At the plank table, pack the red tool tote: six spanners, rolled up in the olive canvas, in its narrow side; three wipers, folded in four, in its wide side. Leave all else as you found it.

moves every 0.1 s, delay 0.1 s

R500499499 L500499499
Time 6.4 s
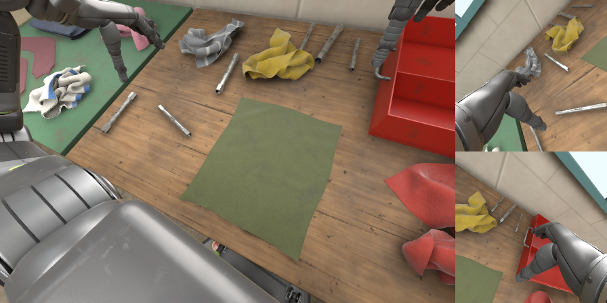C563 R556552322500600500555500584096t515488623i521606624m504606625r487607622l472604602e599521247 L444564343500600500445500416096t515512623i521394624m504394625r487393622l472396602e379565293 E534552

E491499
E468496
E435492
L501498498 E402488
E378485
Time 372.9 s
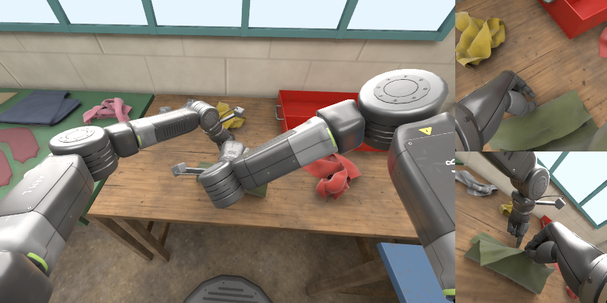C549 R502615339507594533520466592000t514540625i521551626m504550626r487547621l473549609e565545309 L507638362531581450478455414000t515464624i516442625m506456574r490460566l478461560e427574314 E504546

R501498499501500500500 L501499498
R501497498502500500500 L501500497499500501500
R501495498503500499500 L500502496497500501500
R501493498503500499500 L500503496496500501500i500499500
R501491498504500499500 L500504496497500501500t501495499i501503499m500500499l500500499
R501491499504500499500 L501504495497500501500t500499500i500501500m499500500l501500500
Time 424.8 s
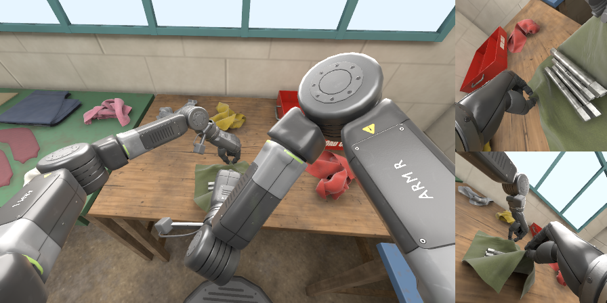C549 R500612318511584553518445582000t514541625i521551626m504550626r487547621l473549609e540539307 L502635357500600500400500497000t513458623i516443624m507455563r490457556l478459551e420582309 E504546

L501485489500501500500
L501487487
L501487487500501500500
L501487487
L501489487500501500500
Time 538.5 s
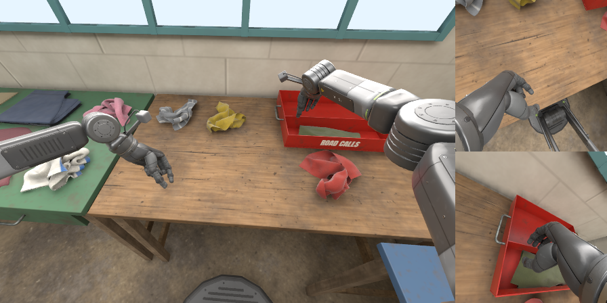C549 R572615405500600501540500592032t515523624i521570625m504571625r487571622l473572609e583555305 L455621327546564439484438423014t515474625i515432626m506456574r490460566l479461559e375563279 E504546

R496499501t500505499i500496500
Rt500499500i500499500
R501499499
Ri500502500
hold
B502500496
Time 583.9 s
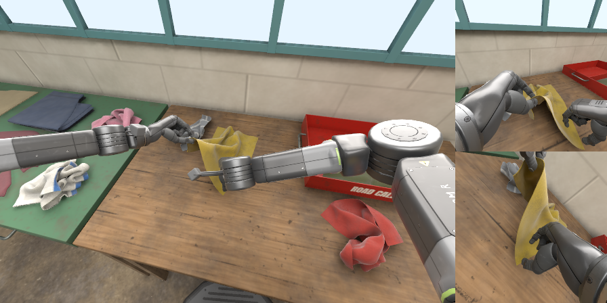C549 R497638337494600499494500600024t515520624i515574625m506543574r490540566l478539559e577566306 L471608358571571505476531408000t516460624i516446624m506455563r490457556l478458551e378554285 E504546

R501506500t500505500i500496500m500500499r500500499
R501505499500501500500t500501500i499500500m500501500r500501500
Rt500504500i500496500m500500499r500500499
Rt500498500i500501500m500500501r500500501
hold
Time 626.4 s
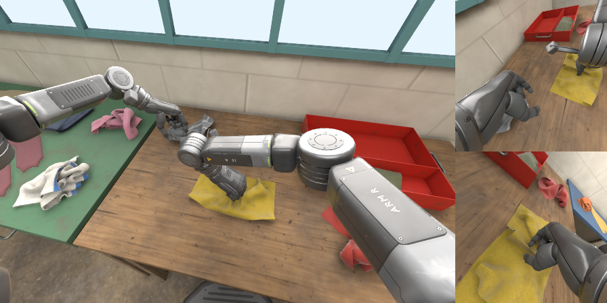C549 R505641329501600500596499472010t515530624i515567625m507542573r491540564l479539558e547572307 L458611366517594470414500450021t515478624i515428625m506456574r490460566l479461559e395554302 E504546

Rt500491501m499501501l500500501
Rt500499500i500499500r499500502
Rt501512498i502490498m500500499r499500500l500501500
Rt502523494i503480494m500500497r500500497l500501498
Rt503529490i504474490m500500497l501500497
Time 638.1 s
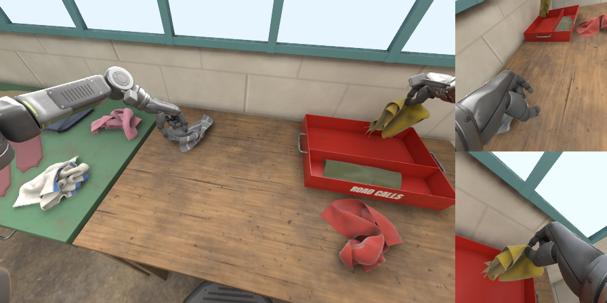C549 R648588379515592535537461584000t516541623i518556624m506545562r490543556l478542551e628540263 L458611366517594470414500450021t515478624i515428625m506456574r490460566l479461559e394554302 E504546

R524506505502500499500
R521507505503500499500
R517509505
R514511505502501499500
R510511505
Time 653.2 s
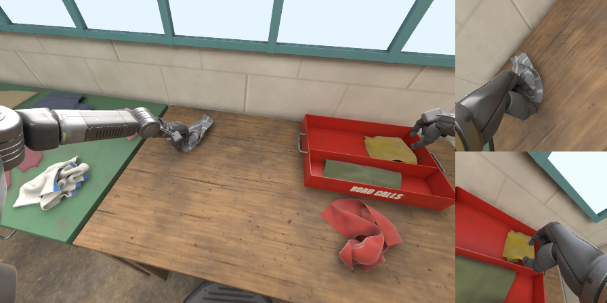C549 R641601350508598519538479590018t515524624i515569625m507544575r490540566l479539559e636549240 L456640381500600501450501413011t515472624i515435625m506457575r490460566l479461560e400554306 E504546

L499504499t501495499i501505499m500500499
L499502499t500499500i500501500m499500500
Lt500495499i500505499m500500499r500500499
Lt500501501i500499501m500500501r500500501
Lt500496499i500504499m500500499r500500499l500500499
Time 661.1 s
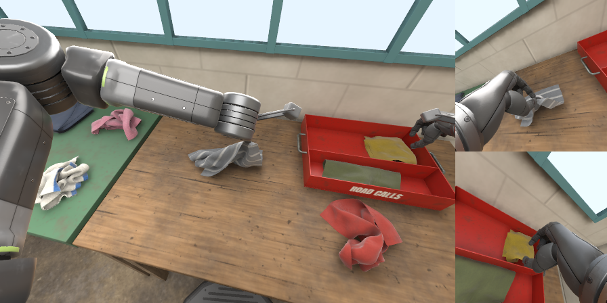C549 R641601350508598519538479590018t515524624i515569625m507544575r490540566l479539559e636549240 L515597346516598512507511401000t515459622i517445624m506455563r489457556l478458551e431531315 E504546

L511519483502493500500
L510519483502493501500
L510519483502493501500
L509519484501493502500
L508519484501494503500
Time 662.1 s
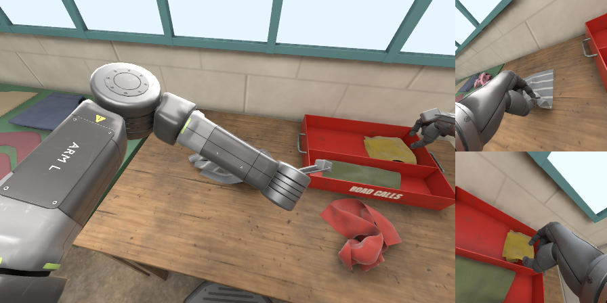C549 R641601350508598519538479590018t515524624i515569625m507544575r490540566l479539559e636549241 L525618330505598521529519406000t515459622i517445624m506455563r489457556l478458551e459546317 E504546

L507518486501494503500e519536495
L507517487501495503500e519534493
L506515489501496503500e516531492
L505515490501496504500e515530491
L505515490501496504500e515529490
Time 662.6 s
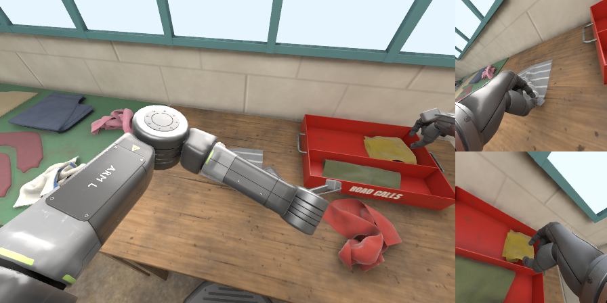C549 R641601350508598519538479590018t515524624i515569625m507544575r490540566l479539559e635549241 L529628324497597523537522410000t515459622i517445624m506455563r489457556l478458551e467563315 E504546

L505514491501496504500e514526490
L504513492501497503500
L504510493501498503500
L502507495501498502500
L501504496
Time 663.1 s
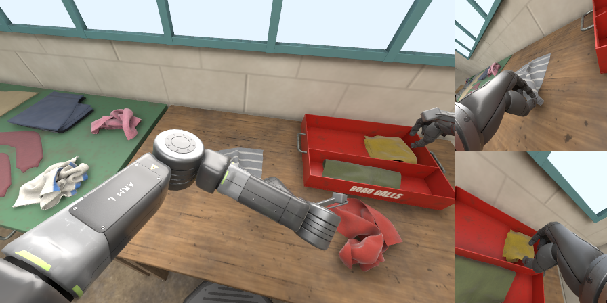C549 R641601350508598519538479590018t515524624i515569625m507544575r490540566l479539559e635549241 L531634320490597524540526412000t515459622i517445624m506455563r489457556l478458551e474574310 E504546

L500502498
hold
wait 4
L499500500t503483493i503519492
Lt502486495i502516494
L499501499t502488496i502514495m500501501r500500501
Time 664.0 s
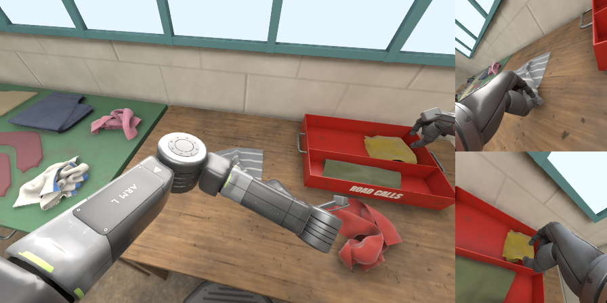C549 R641601350508598519538479590018t515524624i515569625m507544575r490540566l479539559e635549241 L532636319489596524541526413000t515459622i517445624m506455563r489457556l478458551e475575309 E504546

Lt501495499i501506498m500502504l501501503
L499500499t500506501i499495500m500500506r500501505l501503505
L499500500t501509501i499491501m500501506r500502505l500502504
Lt501510501i499490501m500500504l500501503
Lt500506501i499494501r500500502
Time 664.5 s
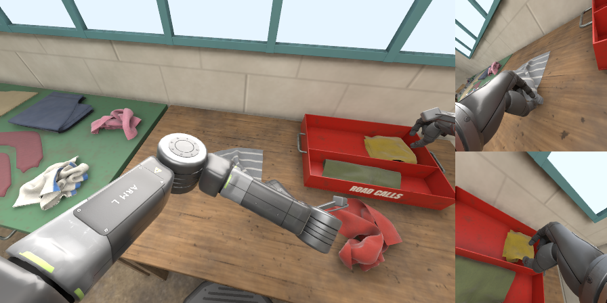C549 R641601350508598519538479590018t515524624i515569625m507544575r490540566l479539559e635549241 L532636319489596524541526413000t515464624i516442624m507456568r490458560l479461555e475576309 E504546

Lt500502500i500499500m500500502r500500502l501500502
Lm500500502r500500502
L499499499t500502500i500498500m500500502r500500502l500500502
Lm500500502r500500502l500500502
Lt500504500i500496500m500500502
Lt500503500r500501501
Lr500501501
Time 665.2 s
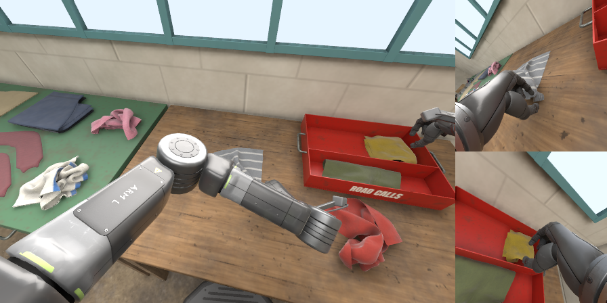C549 R641601350508598519538479590018t515524624i515569625m507544575r490540566l479539559e635549241 L532636319489596524541526413012t515472624i516434625m507456573r490459565l478461559e475576309 E504546

Li499499500
Lt500503500i499497500
L499498499
L499495498i500497500e504493500
L500490498e506487501
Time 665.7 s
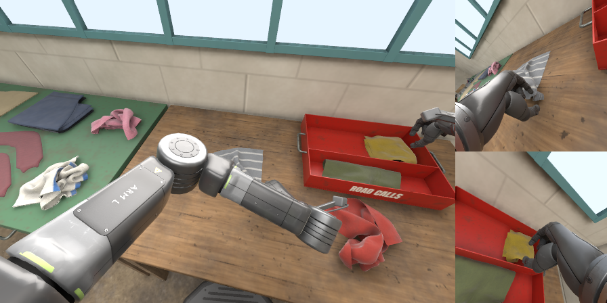C549 R641601350508598519538479590018t515524624i515569625m507544575r490540566l479539559e635549241 L532636319489596524541526413018t515476624i515430625m507456574r490460566l478461560e475576309 E504546

L500487497t500501500e507484501
L500487496499500501500e506485501
L500487497e506486501
L500489497e505489500
R496498498 L499492499500501499500t500501500
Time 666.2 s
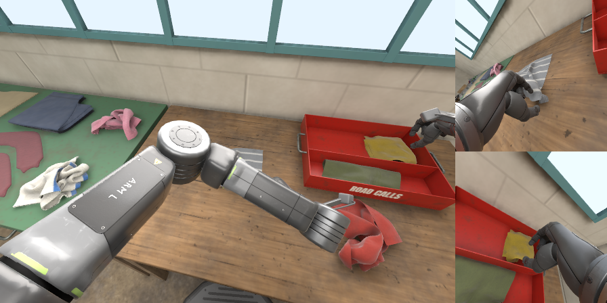C549 R641601350508598519538479590018t515524624i515569625m507544575r490540566l479539559e635549241 L532630318488597523541526413019t515477624i515429625m507456574r490460566l478461560e477569310 E504546

R492498497500499500500 L496494501500502499500
R485498494499498501500i500501500 L492495503499504499500i500499500e486501506
R477497492499498502500 L488493506498507498500e477505508
R468496489499497502500t501499500 L484491509498510497500t500501500i500498500e467505511
R462495486499496503500 L480489511498512497500i500499500e461502511
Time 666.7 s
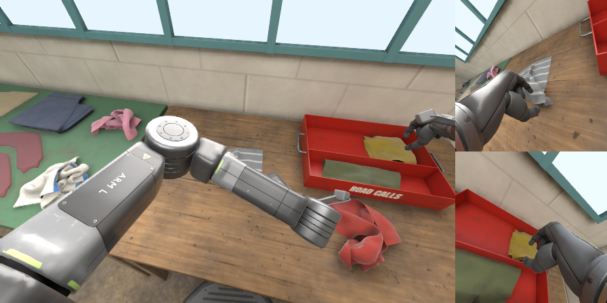C549 R633601348506598518536481591018t515524624i515570625m507544575r490540566l479539559e635550239 L529628320493597522534523409020t515478624i515428625m507456574r490460566l478461560e471568313 E504546

R460496485499495503500t500499500i499501500 L479488511497514497500t500502500i500499500e458498510
R459496485499495503500i500501500 L479487511497514496500e458490509
R459497485499495503500t500499500 L479488511497513496500i500499500
R459497485498495503500i500501500 L479488511497513497500
R461498486498495503500t500499500i500501500 L479489511497514497500i500499500
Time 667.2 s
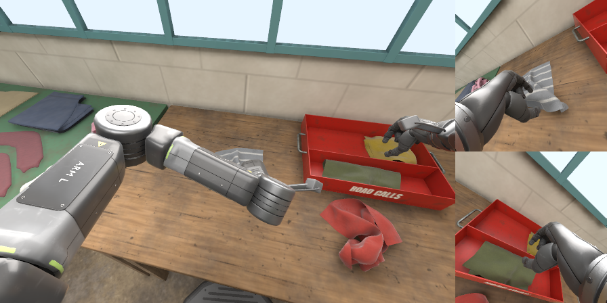C549 R613599340499599517529484594020t515523624i515571626m507544575r490540566l479539559e636550236 L519622326504598518513517402023t515480624i515427625m507456574r490460566l478461560e449565318 E504546

R461501487498495503500 L479492510497514497500
R461504487498494503500t500499500i500501500 L477494510497514498500
R463507488497494502500 L477496510497515499500e457487493
R465508488497494502500i500501500 L477498510497515500500e458487491
R465510489497494502500 L476499509496515500500e459489488
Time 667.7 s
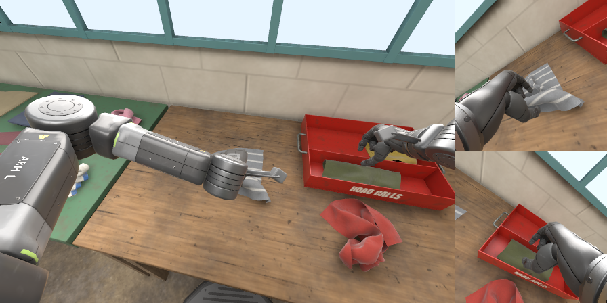C549 R593601334493599513520489597021t515522624i515572626m507544575r490540566l479539559e636550238 L509619331510599510487511402023t515480624i515426625m507456574r490460566l478461560e426558317 E504546

R465510489497493501500t500499501i500501500 L476499509496514500500e460492486
R465510489497493501500 L476499509497515499500e461491484
R465509489497494502500t500499500e497495518 L477499509497515499500
R464510489497494502500e496494520 L476499509497515500500
R465509490497494501500t500499500i500501500 L477499510497514500500
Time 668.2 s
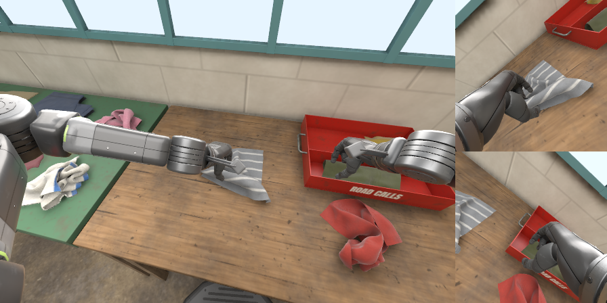C549 R575607328490599506509495599023t515521625i515573626m507544575r490540566l479539559e635549246 L497619336512599501461505408023t515480624i515426625m507456574r490460566l478461560e406553310 E504546

R466510489497493501500t500499500 L477500510497514500500
R467509490498494502500 L478499509497514500500
R471508491498495502500 L481498507497513500500
R477506492498496501500 L485498506498510499500
R484504494499497500500 L489499504499507499500
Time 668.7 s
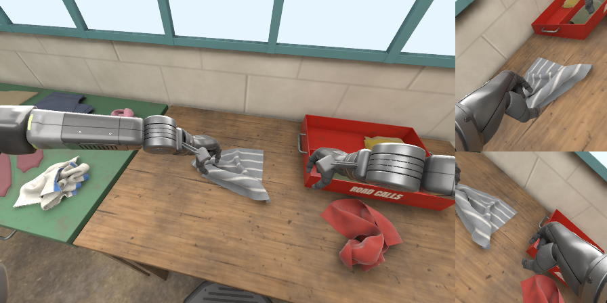C549 R559612323487599501499499600024t515520624i515574626m507544575r490540566l479539559e632547257 L487619341511599493440501420023t515480624i515426625m507456574r490460566l478461560e395548302 E504546

R491502497499498500500 L494500502499504500500
L497499500
hold
hold
hold
hold
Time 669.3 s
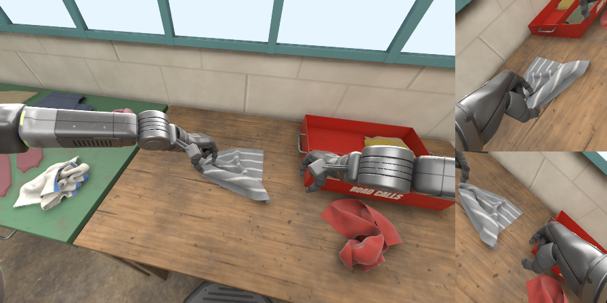C549 R555614322487599499496501600024t515520624i515574626m507544575r490540566l479539559e630548260 L484619341511599491436500423023t515480624i515426625m507456574r490460566l478461560e393547301 E504546

hold
hold
R500500500
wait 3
R497501498502501500500 L499500500
R494503497503502499500 L498502500501501500500t501499500i500502500
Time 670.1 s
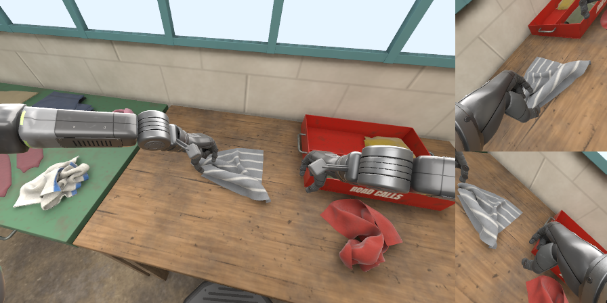C549 R555614323487599499497500600024t515520624i515574626m507544575r490540566l479539559e631548260 L484619341511599491436500423023t515480624i515426625m507456574r490460566l478461560e393547301 E504546

R489506496505504498500 L497504500501502501500t501495500i501505500
R484509495507505496500e489504524 L495505501501503501500t500499500i500502500
R480513494510507495500 L494507501501503501500t500497500i500503500
R478514494511508495500t500501500i499499500 L493508502501503501500t501490498i501511498m500500498r500500498l501500498
R480512494509507497500 L494507502501503501500t500500501i500501500m500500501r500500501l501500500
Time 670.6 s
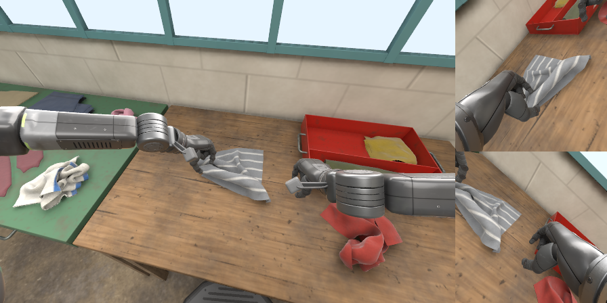C549 R549619321493599513505488599024t515520624i515574626m507544575r490540566l479539559e626551270 L482622342509599492433500426018t515476624i516430625m507456574r490460566l478461560e392548300 E504546

R481510494507505498500i500499500e473507534 L495506501501503501500t500492498i500508498m500500499r500500499l500500499
R481509494506504498500e456472547 L496505500501502501500t499503501i499496501m499500501r500500501l500500501
R486509495507506496500e439455554 L496505500501502501500
R487510497510508495500e434478548 L494506501501503501500t500497500i500502500l501500500
R482514495511509495500i500499500e439514538 L493508501501504501500t500500501i499500500m500500501l501500500e500499501
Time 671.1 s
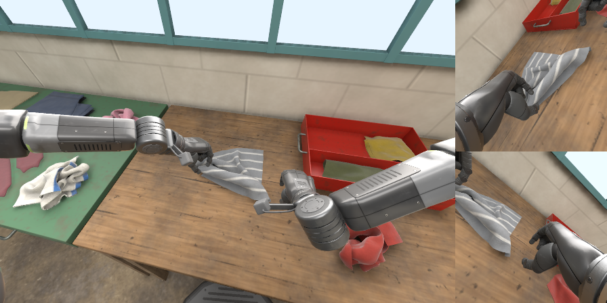C549 R540624319501596527514474595023t515521624i515573626m507544575r490540566l479539559e606546292 L480625343507600493429500429014t515473624i515433625m506456574r490460566l479461559e392549300 E504546

R480515495511508495500e446532529 L494508502502504502500t500496499i500503499
R482514495510507496500e453535519 L496507502503505502500t501490497i501510497m500500498r500500498l500500498
R485514497510507497500e460532513 L498508500502505502500t500497500i500502501m501500500r500500501l500500501
R488513499509506497500e460521510 L498507501502505502500t500500501m500500501r500500501l500500501
R490513499508505497500e448505510 L498507501502505502500t499502502i499499502
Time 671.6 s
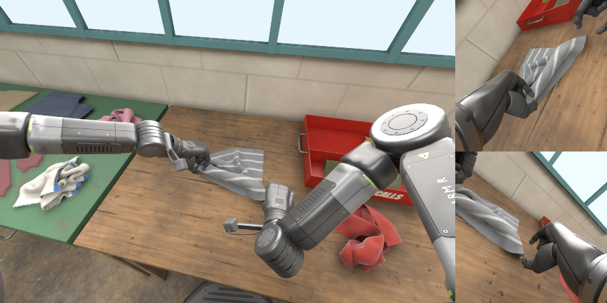C549 R531632318512589544524455586023t515521624i515573626m507544575r490540566l479539559e579558306 L477630344503600496424500435003t516466623i516439625m507457573r490460565l479461559e393549300 E504546

R492512500508504497500e439492509 L498507501503505502500t499498501i500504500
R494509503507504498500e446489505 L499507501503505501500t500495499i501507498m500500499r500500499l500500499
R497506504506504498500e465497501 L499507501502504501500t501487496i502514496m500500497r500500497l500500498
R499505505 L499506501t500499500i500501500m500500499r500501500l501500500
R501504506502501500500 L500505501500501501500t501495499i501504499m500500499r500500499l500500499
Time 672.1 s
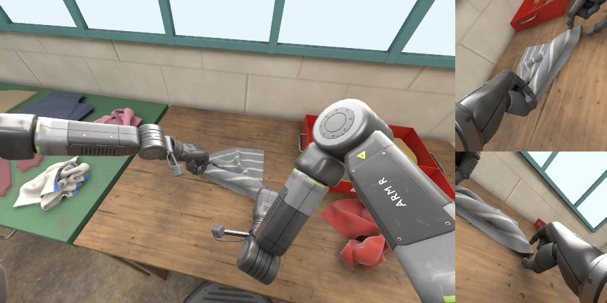C549 R529637320519582553528443578023t515521624i515572626m507544575r490540566l479539559e555558310 L476634346501600500419501442000t515460623i517448623m506457573r490460564l479461559e394550301 E504546

R502502507e507504500 L501505501t500504502i499496502m500500502r500500502l500500501
R502501507500500500500e511504500 L501504501t500501501i500499501m500500501
R502500507e511502500 L501503501t500495498i500505498m500500499r500500499l500500499
R502500507e509503499 L501502501t500501500i500499500m500500501r500500501l501500500
R502500506 L501501501t500502501m500500501
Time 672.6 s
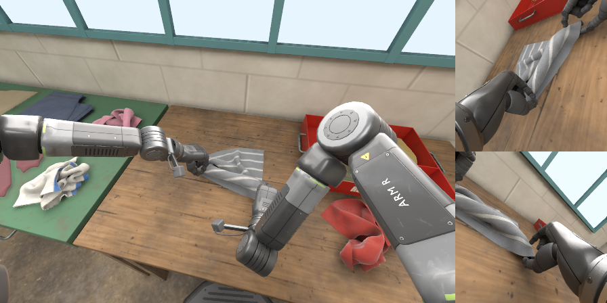C549 R529638324520582554528443577022t515522624i515572626m507544575r490540566l479539559e557559310 L476637347500600500418500442000t515460623i517447624m506457573r490460565l478461559e395551302 E504546

R503500504 L501500500r500500501
R502500503 L501500500
hold
Rt501498501
R501500500
hold
Rt501497500
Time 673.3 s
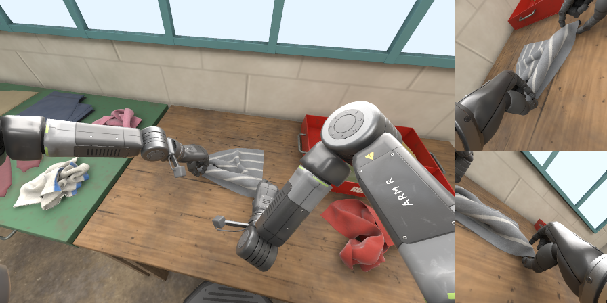C549 R529638326519582554528443577021t515523625i515572626m507544575r490540566l479539559e559559310 L476638347500600500418500442000t515463625i516444625m506457574r490460566l479461559e395552302 E504546

hold
Rt501496500
L501499499
L502499499
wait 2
Rt501496501
hold
R501500499
R502500499
R503500499t501495500
R505501498
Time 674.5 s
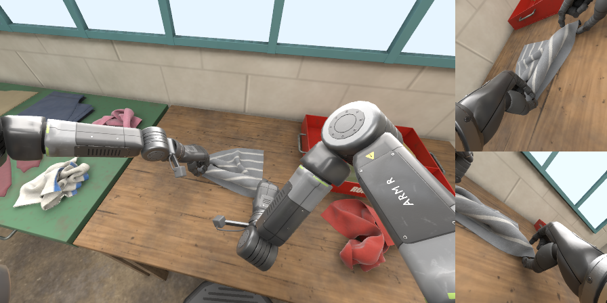C549 R529638326520582554528443577022t515522625i515572626m507544575r490540566l479539559e559559310 L476638347500600500418500442000t515463625i516444625m506457574r490460566l479461559e396552302 E504546

R507501497
R507501498
R506500500t497495501
R505500503
R505501505t496496501
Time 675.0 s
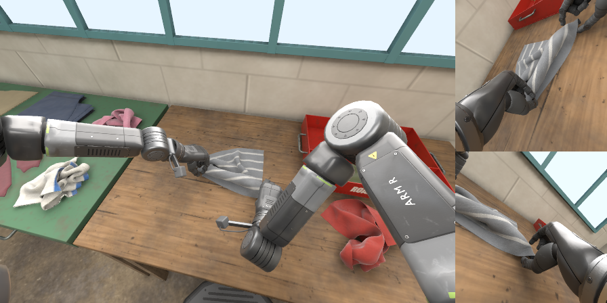C549 R531638326519582554528443577022t518521624i515572626m507544575r490540566l479539559e561558310 L476638347500600500418500442000t515463625i516444625m506457574r490460566l479461559e396552302 E504546

R504501505
R504501505t496497500
R503500505
R503498504
R502496503501500499500
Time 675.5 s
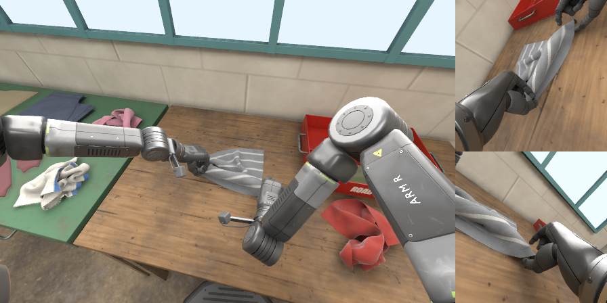C549 R532638329519582554528443577023t514520624i515572626m507544575r490540566l479539559e562557310 L476638347500600500418500442000t515463625i516444625m506457574r490460566l479461559e396552303 E504546

R501493501
R501491500t501502500 L501498499
R501492500501500500500t502503500
R501494500
R500495500501500500500
